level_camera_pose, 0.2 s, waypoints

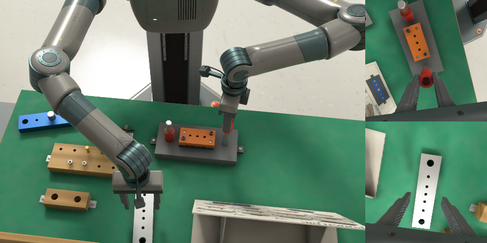R -116 1200 523, 0 100 0, -100 0 0, 76. L 137 1110 746, 1 100 0, 28 0 96, 31. Base. Camera 2117, 0 83 56, 100 0 0
R471800381500600500400500500076 L534777437501600500528500596031 B500500500

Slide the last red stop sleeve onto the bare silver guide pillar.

L534779437501600500528500596021
